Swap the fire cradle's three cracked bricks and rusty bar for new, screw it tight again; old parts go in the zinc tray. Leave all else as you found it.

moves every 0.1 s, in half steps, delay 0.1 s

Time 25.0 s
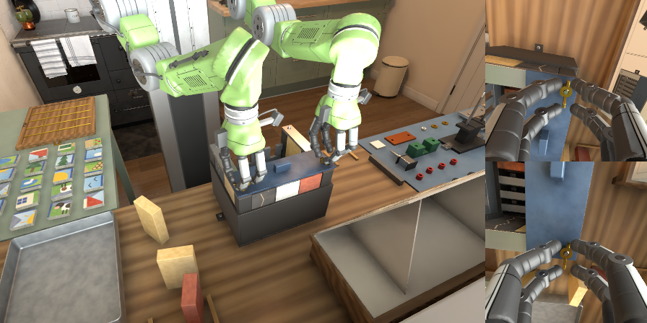C539 R499602361500600500559500419010t518487647i518513647m482513646r482487646e448561415 L550602382500600500558501419010t518513646i518487646m482487646r482513647e520549452

R496500503500376500500 L500500502500376498500m500501500
R496498503500374500500 L498498502500374500500
R498498502500374500500 L498498502500374500500m500502500
R498498500500374500500i500498499r500502500 L498498502500372500500t500499500
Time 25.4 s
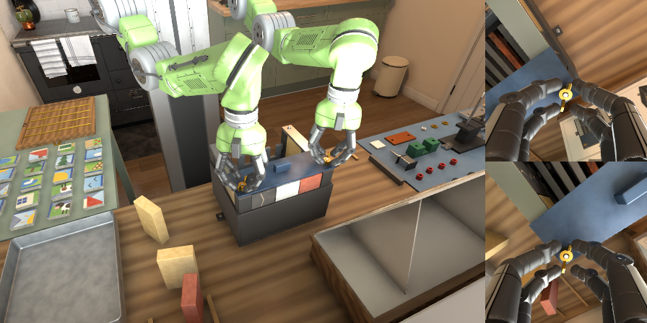C539 R499603361500600500600500490011t518487647i518514647m482513646r482486647e448560416 L550603382500600500600500490010t518514647i518487646m482485647r482513647e520553452

R498498500500374500500 L498498500500372500500m500503500
R498498502500374500500 L498498502500374500500
R498498502500374500500i500497499 L498498502500374500500t500498500
R498498502500372498500r500503499 L498498502500374500500m500503499
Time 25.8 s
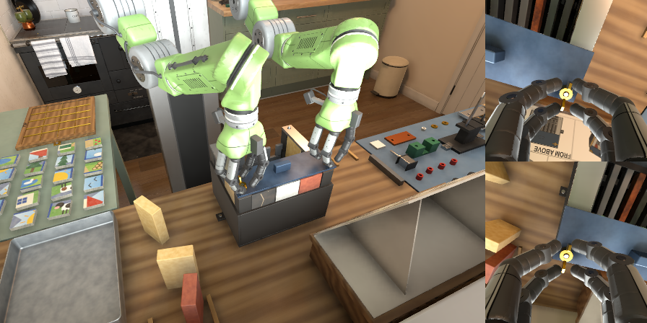C539 R499603361500600500570500571011t518487647i518514647m482513646r482486647e448559416 L550603382500600500570500572011t518514647i518487646m482486647r482513647e520556451

R498498502500372498500 L498498500500374500500
R498498502500374500500i500497499 L498498502500374500500t500498499m500503499
R498498502500374500500 L498498502500372500500
R498494502500390500500 L498496502500388500500m500502499
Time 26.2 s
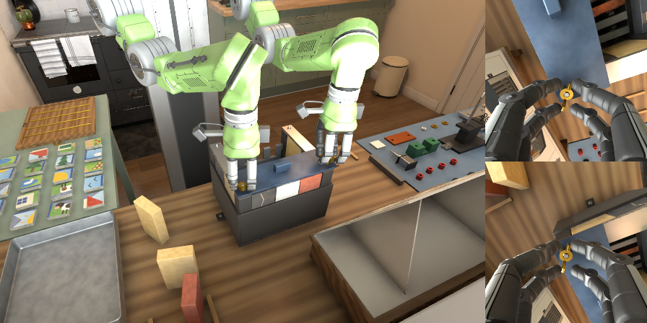C539 R499603361500600500488500599011t518487647i518514647m482513646r482486647e448557416 L550603382500600500488500599010t518514647i518487646m482487647r482513647e520560451

R496484503500470500500i500497499r500503499 L498484500500470500500
R498472500498560500500 L498472502500560500500
R498476500498610500500 L496476503500612500500m500500499
R498488502500620500500i500501500r500499500 L496490503500622500500t500501500m500499500
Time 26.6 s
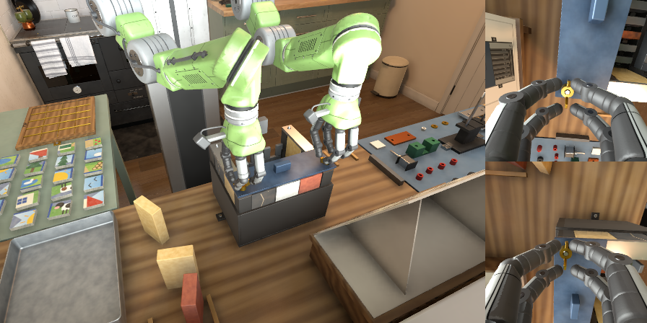C539 R499600361500600500464500593008t518487647i518511646m482513646r482488646e448556416 L550600382500600500463500593009t518512646i518487646m482489646r482513647e521559450

R497498505500622500500 L498498502500622500500t500501500
R498498500500622500500 L498498502500620500500m500499501
R498500500500620500500 L498498502500620500500
R498498502500620500500 L498498500500622500500
